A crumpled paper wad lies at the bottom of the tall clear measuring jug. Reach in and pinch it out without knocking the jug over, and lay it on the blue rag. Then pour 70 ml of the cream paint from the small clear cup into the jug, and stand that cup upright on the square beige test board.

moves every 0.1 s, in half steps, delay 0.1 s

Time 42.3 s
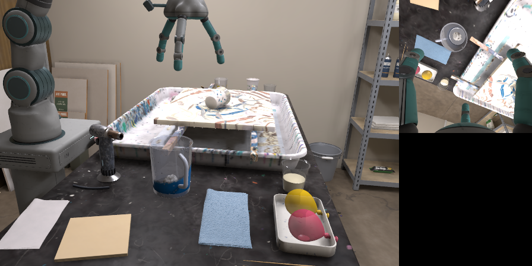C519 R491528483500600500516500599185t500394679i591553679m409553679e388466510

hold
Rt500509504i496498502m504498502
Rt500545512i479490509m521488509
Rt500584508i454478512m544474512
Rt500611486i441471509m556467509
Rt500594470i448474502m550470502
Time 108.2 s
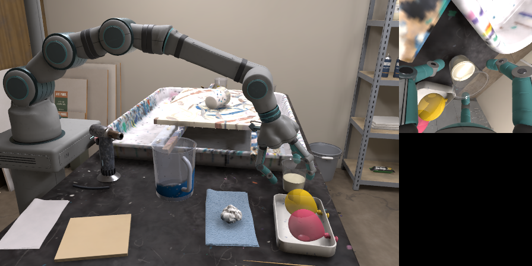C519 R571608468543590502590457505103t500439679i553530679m447531679e443516499

hold
hold
Rt500505500i496497500m504497500
hold
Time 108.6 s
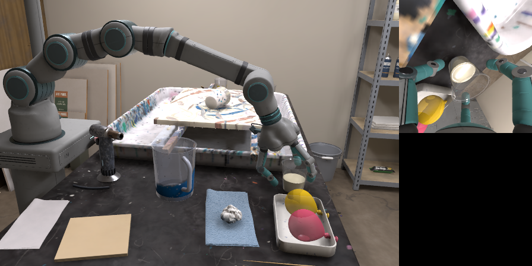C519 R572608468544590502590456505101t500439679i552530679m448530679e443515499

Rt500505500i496497500m504497500
Rt500505500i495498500m505498500
Rt500505500i495498500m505498500
Rt500506500i495497500m505497500
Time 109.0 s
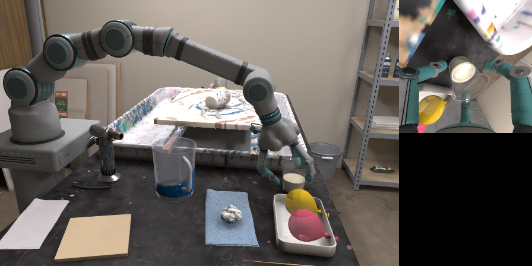C519 R571608468544590502590456505090t500445679i547527679m453527679e443515499

Rt500506500i495497500m505497500
Rt500506500i495497500m505497500
Rt500506500i495497500m505497500
Rt500506500i495497500m505497500
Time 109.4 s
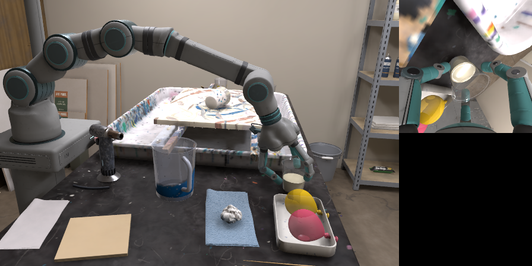C519 R572608468544590502590456505075t500454679i541524679m459524679e443515499

Rt500506500i499500500m501500500
Rt500503499i496498499m504498499
Rt500505498i492495497m508495497
Rt500507497i487492496m512492496
Rt500508497
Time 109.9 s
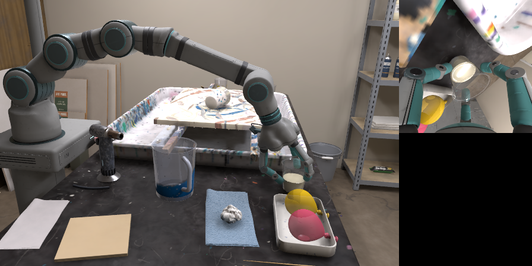C519 R571608468544590502590456505071t500456679i540523679m460523679e443515499

hold
Ri490494497
Rm511495497
hold
R500496500
R500480500
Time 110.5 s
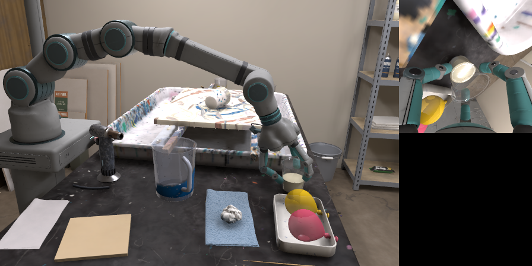C519 R571608468544590502590456505070t500456679i539522679m460523679e443515499

R497462500
R494446501
R490438500
R484426498
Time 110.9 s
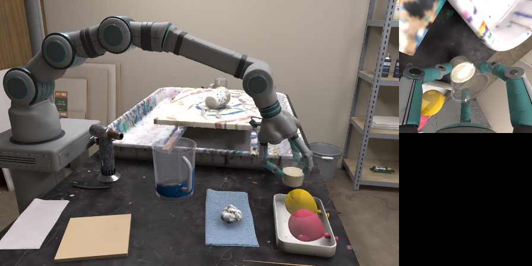C519 R571599468544590502590456505070t500456679i539522679m460523679e440510500

R480420497
R478416498
R474418500
R464430500502506501500
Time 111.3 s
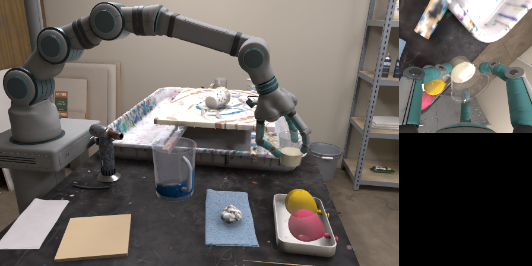C519 R567584468544590502590456505070t500456679i539522679m460523679e436502500

R456444501502514501500
R450460502499524502500
R449468504499530502500
R444480504502532501500
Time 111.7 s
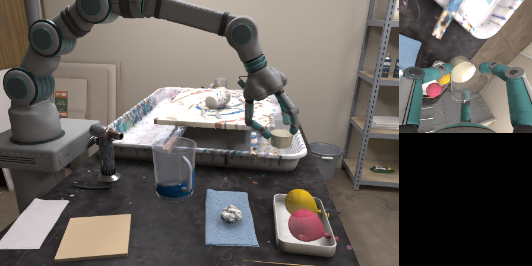C519 R558571468544590498590456495070t500456679i539522679m460523679e426491502

R442484503500534500500
R439486504499534502500
R438484505500534503500
R439486504500534503500
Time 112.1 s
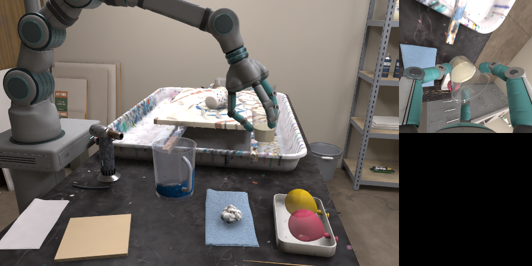C519 R543567468541590485585456470070t500456679i539522679m460523679e412479507

R439486504499532502500
R438488505500532500500i489495497
R439486504500534500500
R438490505502534504500
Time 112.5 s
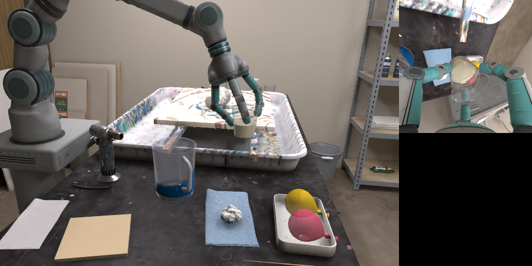C519 R531564469537590477576456452070t500456679i539522679m460523679e403475509

R437492507504532505500
R435492508506532505500
R434494507508532506500
R434496507509532507500
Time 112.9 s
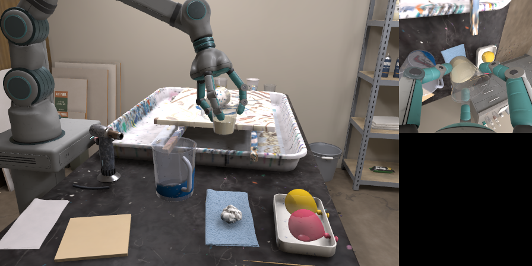C519 R516563470528591471562460433070t500456679i539522679m460523679e394471511

R433498509511532506500
R433498509511532506500
R434498510509532507500
R437498509508532506500
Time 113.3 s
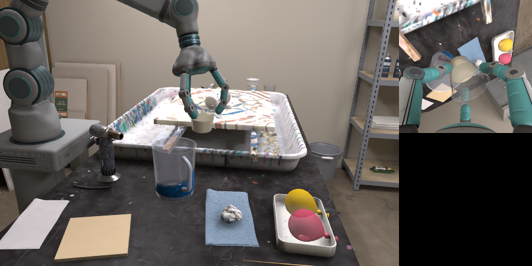C519 R501562471518594472545467417070t500456679i539522679m460523679e386469511

R440498509508532506500
R447498507509530507500
R456498504514526508500
R466500502521516509500
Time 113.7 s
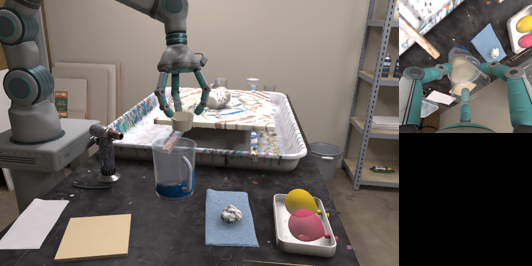C519 R486562474506597477523476406070t500456679i539522679m460523679e380467511

R477502500529506508500
R488502499532500507500
R497502498534500506500
R500504497535500507500
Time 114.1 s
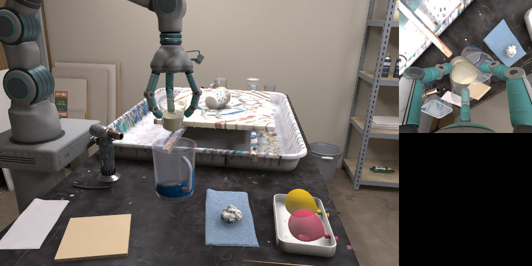C519 R482563474500600498519498402070t500456679i539522679m460523679e383467509

R501504498532500507500
R501500498519500505500t500509498i489494497m511494497
hold
hold
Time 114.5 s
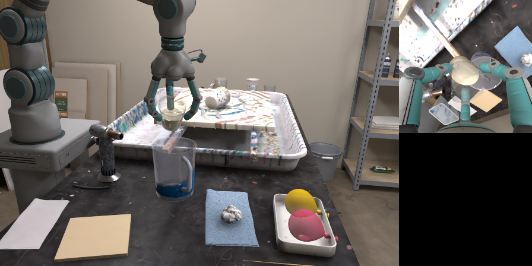C519 R482563475497599516519517403070t500457679i539522679m460523679e389469506

hold
R500500500
hold
hold
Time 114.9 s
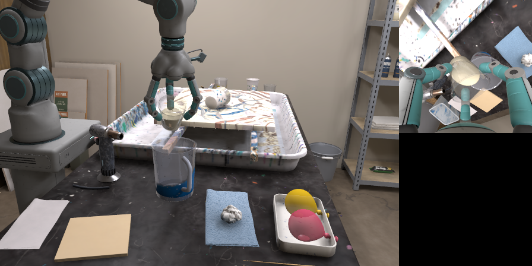C519 R482563475497599516519517403070t500457679i539522679m460523679e389469506

hold
hold
hold
hold
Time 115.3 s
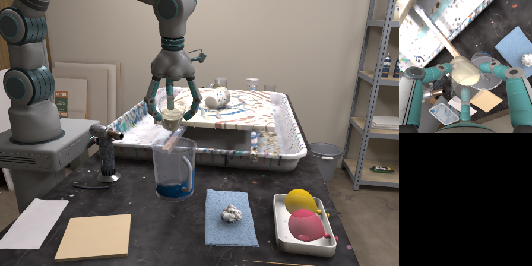C519 R482564475497599516519517403070t500457679i539522679m460523679e389469506

R501504498513500503500
R501508496528500504500
R501510493532500504500
R502508491531500506500
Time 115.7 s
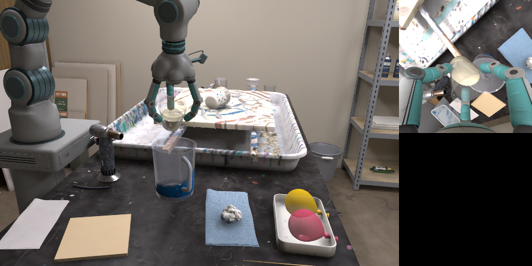C519 R482565475495596526518526405070t500457679i539523679m460523679e393470503

R502510491531500506500
R501508493528500506500
R501506493524500506500
R502506494522500504500
